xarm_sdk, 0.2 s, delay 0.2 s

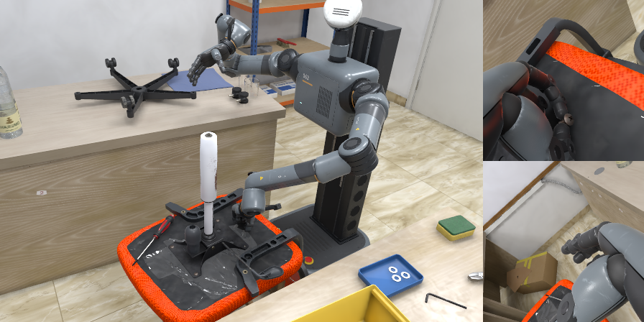R 512 -141 1109, 48 77 -42, 74 -62 -27, 96, tips 17 -13 122, 29 106 124, 6 107 125, -18 107 121. L 500 120 611, 1 1 -100, 19 98 1, 0, tips 18 -36 106, 25 -56 107, 6 -44 66, -13 -41 58. Camera 1092 1025 1584, -45 -71 -54, -86 52 3
right.set_servo_cartesian([512.5, -140.9, 1109.1, -147.1, -60.1, 21.0])
right.set_gripper_position(850)
right.move_thumb(16.8, -12.7, 121.9)
right.move_index(29.1, 105.9, 123.5)
right.move_middle(5.6, 107.0, 124.6)
right.move_ring(-18.0, 106.8, 121.1)
left.set_servo_cartesian([499.8, 119.9, 610.7, 179.4, 0.6, 169.1])
left.set_gripper_position(0)
left.move_thumb(17.8, -35.9, 105.6)
left.move_index(24.9, -56.4, 106.6)
left.move_middle(5.6, -44.1, 65.9)
left.move_ring(-13.4, -41.0, 58.3)

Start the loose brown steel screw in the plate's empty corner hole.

right.set_servo_cartesian([512.7, -140.8, 1108.8, -147.1, -60.1, 21.0])
left.set_servo_cartesian([499.6, 120.3, 609.0, 179.4, 0.6, 169.1])
left.move_thumb(17.8, -38.8, 106.2)
left.move_index(24.8, -54.7, 107.4)
left.move_middle(5.6, -44.0, 65.6)
left.move_ring(-13.4, -42.2, 58.5)
